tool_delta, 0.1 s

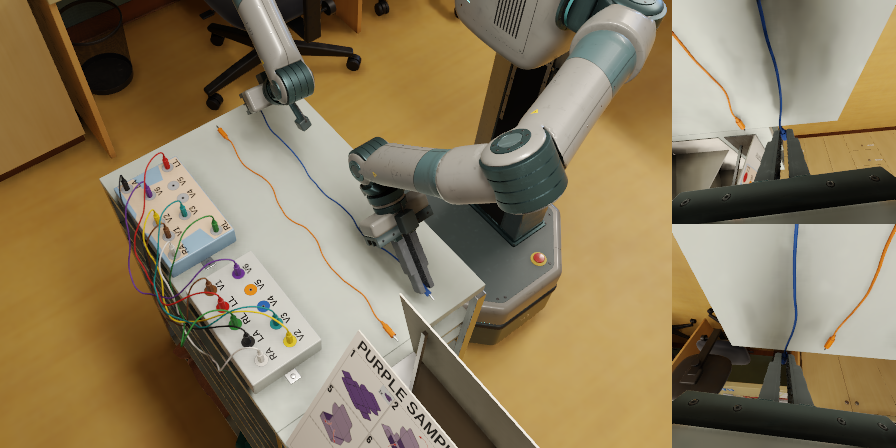R -187 1183 1136, -40 75 54, -83 -4 -56, 10. L 164 1183 661, 38 75 -55, 79 4 61, 11. Base. Camera 1241, 0 83 56, 100 0 0

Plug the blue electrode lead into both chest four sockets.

R469516444500514515490 L469484444500513484490 B500500500
